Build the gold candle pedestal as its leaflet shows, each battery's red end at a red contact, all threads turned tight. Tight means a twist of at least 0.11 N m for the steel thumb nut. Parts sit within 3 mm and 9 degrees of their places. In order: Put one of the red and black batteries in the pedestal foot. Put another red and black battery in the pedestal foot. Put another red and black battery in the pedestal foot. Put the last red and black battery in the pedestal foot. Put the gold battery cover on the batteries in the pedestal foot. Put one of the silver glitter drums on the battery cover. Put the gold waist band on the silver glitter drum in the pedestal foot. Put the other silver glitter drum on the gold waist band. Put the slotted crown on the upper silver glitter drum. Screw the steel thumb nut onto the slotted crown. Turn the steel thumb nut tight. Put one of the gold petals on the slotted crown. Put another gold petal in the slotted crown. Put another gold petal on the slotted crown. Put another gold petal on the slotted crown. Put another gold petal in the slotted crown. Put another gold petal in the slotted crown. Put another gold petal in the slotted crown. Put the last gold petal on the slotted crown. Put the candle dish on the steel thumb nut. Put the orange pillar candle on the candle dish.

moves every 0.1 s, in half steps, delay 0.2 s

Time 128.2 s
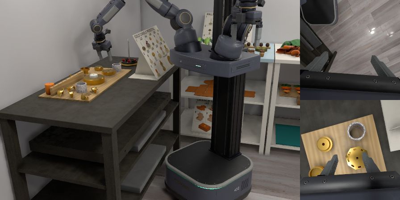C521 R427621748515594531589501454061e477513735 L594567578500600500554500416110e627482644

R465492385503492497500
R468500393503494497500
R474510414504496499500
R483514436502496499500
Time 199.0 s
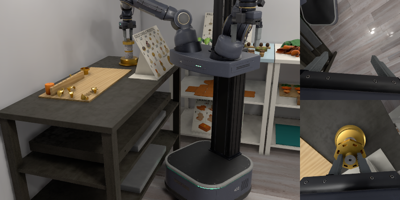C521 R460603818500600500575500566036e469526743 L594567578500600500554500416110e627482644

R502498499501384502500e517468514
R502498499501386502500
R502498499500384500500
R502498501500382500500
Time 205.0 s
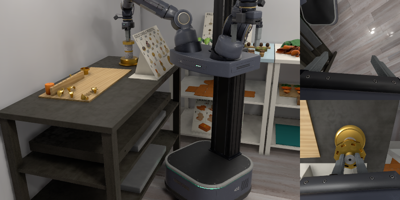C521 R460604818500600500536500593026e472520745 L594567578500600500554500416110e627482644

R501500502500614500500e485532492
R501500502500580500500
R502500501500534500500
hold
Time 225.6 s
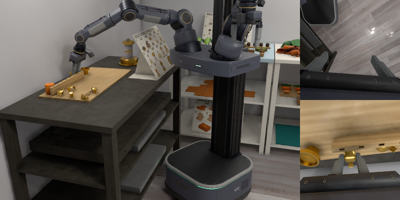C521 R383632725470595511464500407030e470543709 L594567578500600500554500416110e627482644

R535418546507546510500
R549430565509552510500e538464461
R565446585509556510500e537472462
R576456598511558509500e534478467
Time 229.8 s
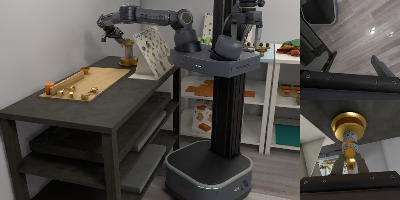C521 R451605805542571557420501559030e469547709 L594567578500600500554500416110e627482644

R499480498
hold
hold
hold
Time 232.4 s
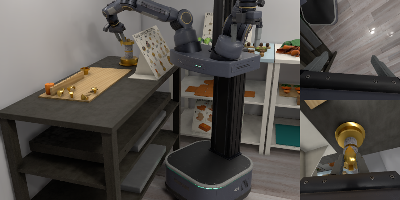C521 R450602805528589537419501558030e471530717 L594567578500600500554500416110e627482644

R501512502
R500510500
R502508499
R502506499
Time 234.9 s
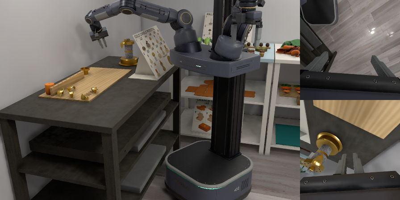C521 R419609787520587544407531482015e469536718 L594567578500600500554500416110e627482644

R433532464494448481500
R453524475496464487500
R472518483497476490500
R489508493
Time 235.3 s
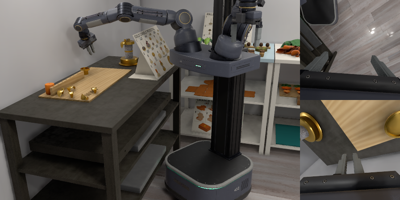C521 R400618777515586548435545439015e463550726 L594567578500600500554500416110e627482644

hold
hold
B501501500
B506504500
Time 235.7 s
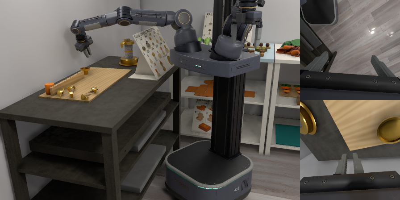C521 R397619775514586548441546434015e463552727 L594567578500600500554500416110e627482644

B514509500
B524516500
B533522501
B541527501
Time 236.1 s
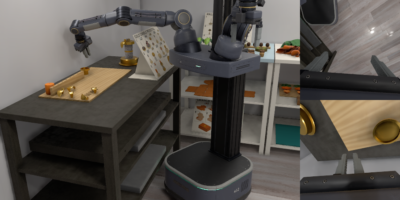C521 R396619771514587548441546434015e462552724 L593566574500600500554500416110e626482641

B548531501
B553535500
B557538500
R501498498 B557538501
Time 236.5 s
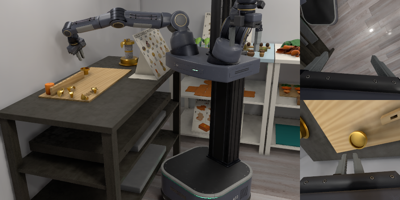C521 R389619751514587548441546434015e456552706 L586566554500600500554500416110e620482623

B558538501
B558538501
B554536501
B549533501
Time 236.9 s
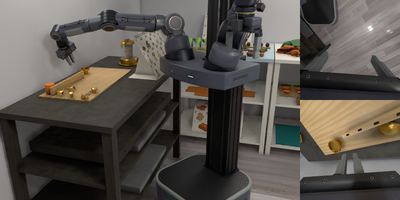C521 R378619719514586548441546434015e444552671 L576567523500600500554500416110e609482589

B543529500
B536524500
B528518500
B519512500
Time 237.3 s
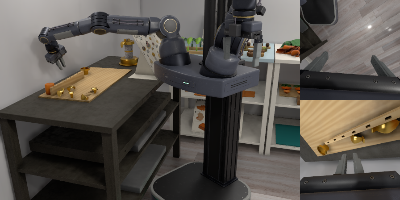C521 R372619699514586548441546434015e439552654 L570567503500600500554500416110e603482572

B510506500
hold
hold
hold
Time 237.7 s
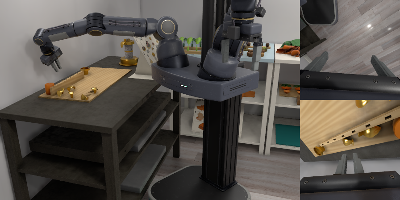C521 R369619692514586548441546434015e436551644 L568567496500600501554500416110e600482563

hold
hold
hold
hold
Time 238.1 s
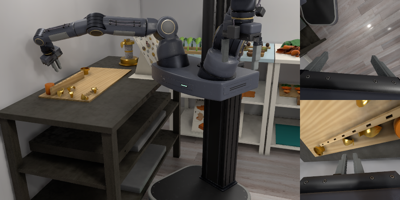C521 R369619692514587548441546434015e435552644 L567567496500600500554500416110e600482562

R502506501
R503516503
R506528505
R506536505500498500500
R508542506
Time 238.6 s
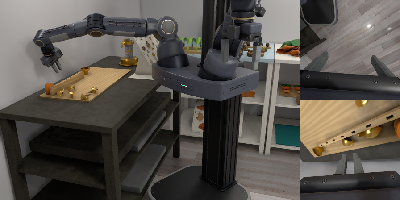C521 R369622693514587548441546434015e435553645 L567567496500600500554500416110e600482562

R511544509
R514544513
R515544516
R515536514
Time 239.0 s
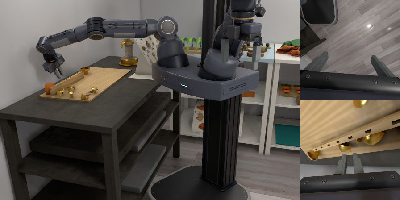C521 R371631694513586548442546433015e435556644 L567567496500600500554500416110e600482562

R512526511
R506510507
R503502503
hold
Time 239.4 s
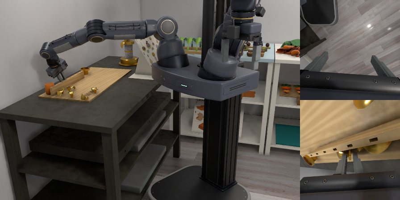C521 R373638697513586548442546433015e435559644 L567567496500600500554500416110e600482562

R502498499500500500485
hold
hold
hold
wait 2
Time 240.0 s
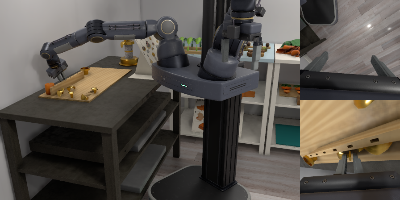C521 R373638697513586548442546433008e435560644 L567567496500600500554500416110e600482562

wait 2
R502490499
R502476499
R502454499498502501500
R505436503499504502500
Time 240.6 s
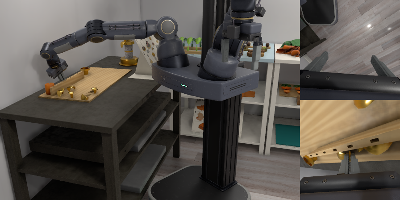C521 R373638697513586548442546433004e435559644 L567567496500600500554500416110e600482562

R512420511497506503500
R521412523495510504500e510438497
R536420544493512504500
R551438560493514506500
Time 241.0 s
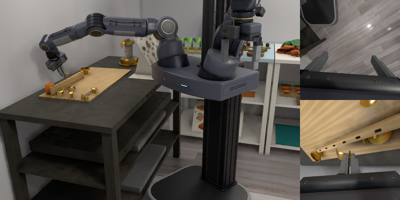C521 R374624698513588546439544434004e436547643 L567567496500600500554500416110e600482562

R566454581493514506500
R573466593493514506500
R579470600493514506500
R579472598495514506500e514456540
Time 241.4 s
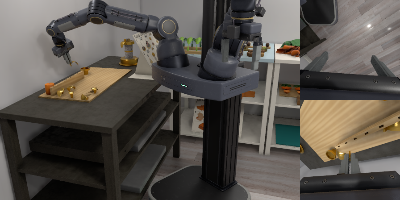C521 R385612712514590540431538438004e440533648 L568567496500600500554500416110e600482562

R579472600496514507500e514460546
R577472598494514508500e516462554
R579470598494514508500
R579472598496514507500
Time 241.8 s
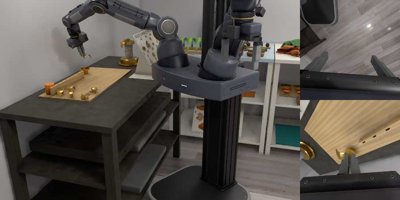C521 R400607730513592536424533444004e442525655 L568567496500600500554500416110e600482562

R579472598496514507500
R579472600496514507500
R578470600496514507500e522486573
R576472596496512507500e522494573
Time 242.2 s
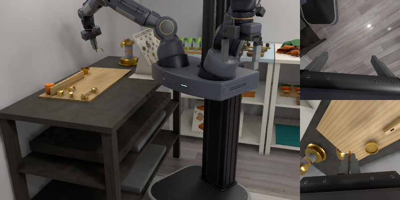C521 R416601750511594531417526451004e446518669 L567567496500600500554500416110e600482562

R577470598497514509500e525498576
R578470600497514509500e528502579
R580470602497514509500e531508583
R579472600497514509500e533514584
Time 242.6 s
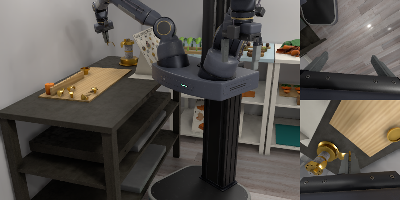C521 R431595771509596527411520458004e451516684 L567567496500600500554500416110e600482562

R577472598498514509500e538520585
R579470600498514509500e544528591
R578472600499512511500
R576474596499512511500
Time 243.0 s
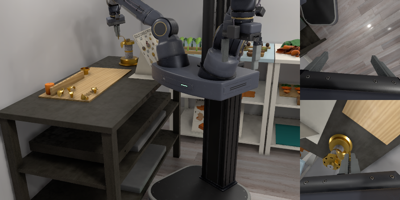C521 R449589795505597524406512468004e460521707 L568567496500600500554500416110e600482562

R569492586499514511500
R554514570498514509500
R538536549498512509500
R524548531500510508500
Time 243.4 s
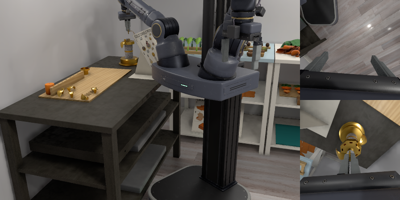C521 R464586814500598522403505478004e473530725 L568567496500600500554500416110e600482562

R512546513502508506500
R503534503501506504500
R501520498
R501506498
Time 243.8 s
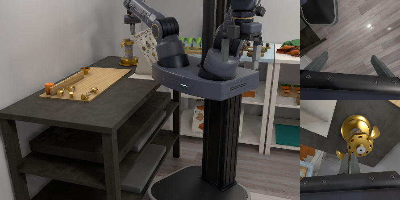C521 R468594819497598521401500484004e476535729 L568566496500600500554500416110e600482562

hold
hold
hold
hold
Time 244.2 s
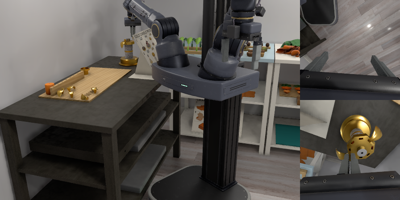C521 R468597819496598521401500485004e475536729 L568567496500600500554500416110e600482562

R501498498
R501498496
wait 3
R501500498
R501502498
R499506498
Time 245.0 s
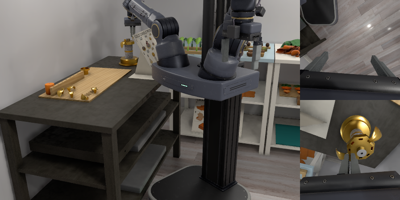C521 R468597819496598521401500485004e475535728 L568567496500600500554500416110e600482562

R500508500
R502510499
R502510499
R501510498
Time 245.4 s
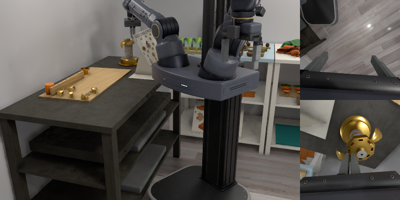C521 R468599819497598521401500485004e475536729 L568567496500600500554500416110e600482562

R501512498
R499508498
R500506500
hold
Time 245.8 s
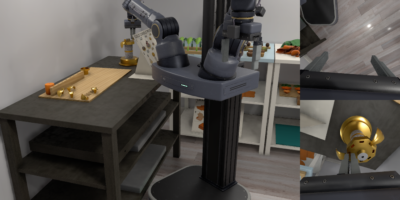C521 R468601819497598521401500485004e474536728 L568567496500600500554500416110e600482562

hold
R501502498500500500510
R501502498500500500509
hold
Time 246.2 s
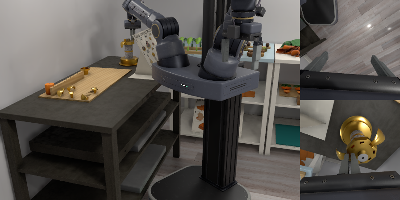C521 R468602819497598522401500485004e474537729 L568567496500600500554500416110e600482562

hold
R502498499
hold
R502494499
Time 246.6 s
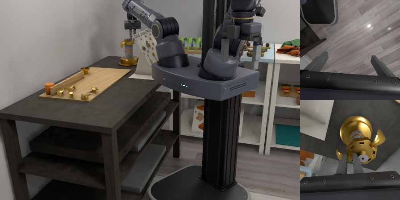C521 R468602819497598521401500485013e474537728 L568567496500600500554500416110e600482562

R501486498
R498472494500498500500
R492456486498496499500
R482442474495494497500
R467440453491490498500e481468472
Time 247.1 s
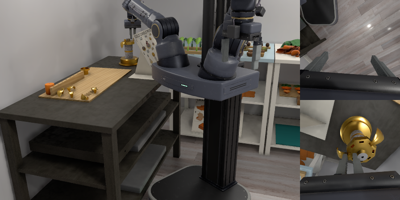C521 R468600819497598521401500484013e474536728 L568567496500600500554500416110e600482562

R454450434489484497500
R437470414487480498500
R427490403484480496500
R424508399484480496500
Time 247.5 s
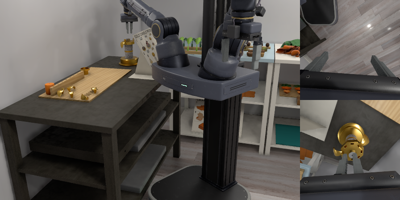C521 R461589810497599516403500477013e471529723 L568566496500600500554500416110e600482562

R421520396485478498503
R421524394485478498500e460484443
R420524392483478499500
R418524393483478499496
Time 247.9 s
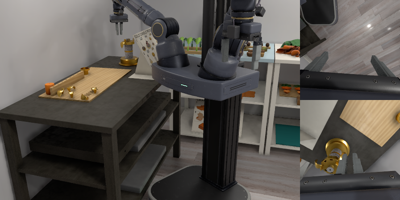C521 R445590790497600505407499463013e463522711 L568567496500600500554500416110e600482562

R421524394484478501500
R419524395484478501500
R422522398484478503500
R421522396484478503500e474508462
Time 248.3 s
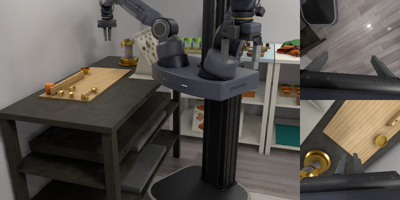C521 R428595768498600493414495449016e456519700 L567567496500600500554500416110e600482562

R421522396484480503500
R419524395485480505500
R421524396485478505500
R421522396485478505500
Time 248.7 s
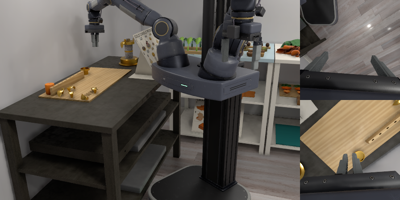C521 R409601743499598480424486436011e450521691 L567567496500600500554500416110e600482562

R422520398485480506500
R419522395483480507500
R421524396483480507500e471548479
R429530402484480509500
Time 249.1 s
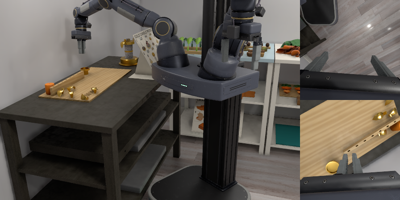C521 R394605724499596471434478428011e446525687 L567567496500600500554500416110e600482562

R439540405484480509500
R454558414484480509500
R472576425484482509500
R489582441486484508500
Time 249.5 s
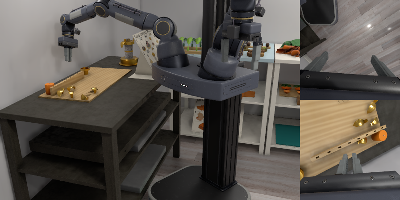C521 R378614701500591459448465422011e440539683 L567567496500600500554500416110e600482562

R500576456488486508500
R505556474492490507500
R505536482495494506500
R504514493
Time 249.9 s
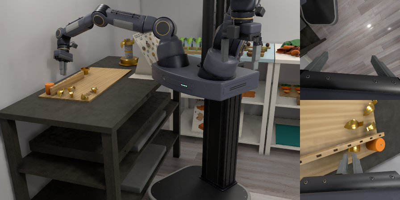C521 R375630690500587450459455421011e437548683 L567567496500600500554500416110e600482562

R503502497
hold
hold
hold
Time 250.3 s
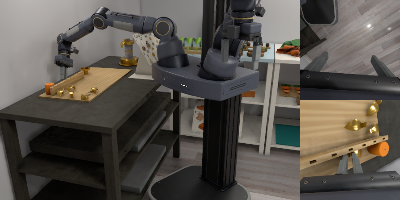C521 R375633688500586450462453420011e437549683 L567567496500600500554500416110e600482562

hold
R502498501
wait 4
R502504499500502500500
R501508498
R501510498500502500500
R501508498500502500500
R501508496
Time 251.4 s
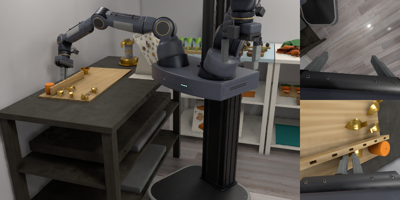C521 R375635688499586450461453421011e437550683 L567567496500600500554500416110e600482562

R501508496
R499508496
R499508496
R501506496
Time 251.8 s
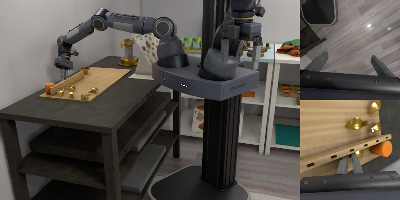C521 R375637687499586450460453421011e437551682 L567567496500600500554500416110e600482562

R501502498
hold
R502498501500502500489
hold
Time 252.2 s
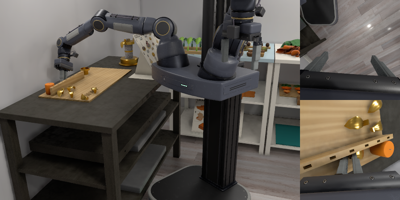C521 R375638686499586450460453421011e437552682 L567567496500600500554500416110e600482562

R502498499
hold
hold
hold
